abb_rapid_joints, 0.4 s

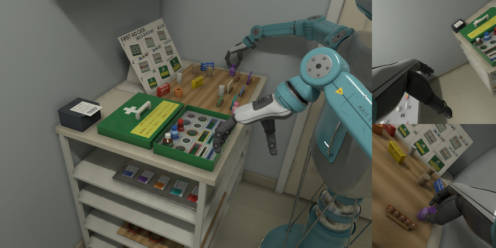R joints 45 88 -56 59 112 -37 -21, 424 -715 68, 0 0 -100, 96 -29 0, 22, tips 15 29 125, 22 67 126, 3 67 125. L joints 88 75 -51 127 77 -91 48, 441 321 293, 0 0 -100, -100 0 0, 96, tips 15 12 123, 21 -106 124, 4 -106 125. Torso joints 295. Base. Camera 526 837 680, 8 -83 -55, -99 -12 4
T_ROB_R: MoveAbsJ [44.5,87.5,-56.2,59.4,111.6,-36.8,-21.1], vmax, fine, tool0;
T_ROB_R: g_MoveTo 22.3;
T_ROB_R: Set_thumb [15.1,29.4,125.0];
T_ROB_R: Set_index [22.0,66.7,126.0];
T_ROB_R: Set_middle [3.2,66.8,125.4];
T_ROB_L: MoveAbsJ [88.0,74.6,-51.3,127.2,76.9,-91.2,48.4], vmax, fine, tool0;
T_ROB_L: g_MoveTo 96.0;
T_ROB_L: Set_thumb [15.2,12.0,123.1];
T_ROB_L: Set_index [21.2,-105.7,124.2];
T_ROB_L: Set_middle [4.1,-106.2,125.3];
Set_torso [295.5];
Set_base [0.0,0.0,0.0];

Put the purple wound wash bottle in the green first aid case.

T_ROB_R: g_MoveTo 0.0;
T_ROB_R: Set_thumb [16.8,44.1,122.3];
T_ROB_R: Set_index [22.0,57.8,124.1];
T_ROB_R: Set_middle [4.2,57.2,122.5];
Set_base [0.1,-0.1,0.0];
